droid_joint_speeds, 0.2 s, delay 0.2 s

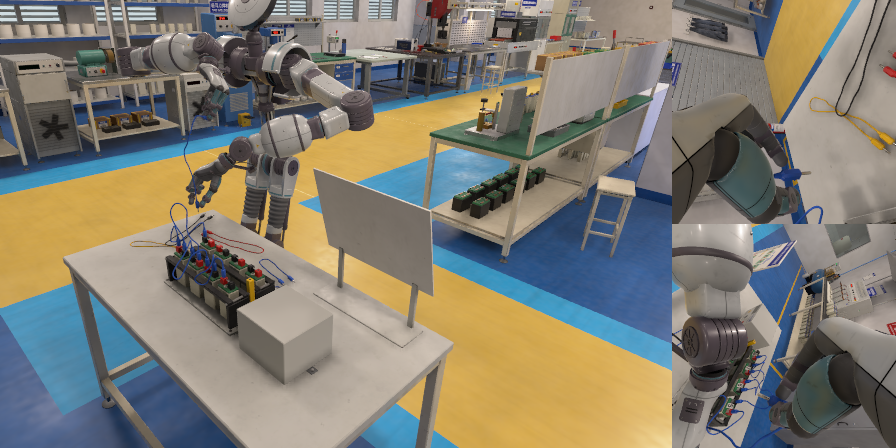R joints 99 6 -78 106 59 -72 13, 540 315 537, 48 -5 -88, 16 99 3, 1, tips 22 41 154, 25 68 154, 9 56 79. L joints 67 75 -83 116 66 -23 -48, 618 311 233, 65 12 -75, -15 99 3, 16, tips 21 -32 153, 23 -84 155, 9 -54 93. Torso joints 569. Base. Camera 1539 1654 920, -71 -55 -44, -62 78 3

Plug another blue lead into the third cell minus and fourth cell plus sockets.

[0.00, 0.00, 0.00, 0.00, 0.00, 0.00, 0.00, 1.00, 0.000, 0.000, 0.000, 0.000, 0.000, 0.000, 0.000, 0.000, 0.000, 0.00, 0.00, 0.00, 0.00, -0.01, 0.00, 0.01, 0.91, 0.000, -0.009, 0.003, 0.000, 0.010, 0.003, 0.000, 0.000, 0.000, 0.000, 0.000, 0.000, 0.00]
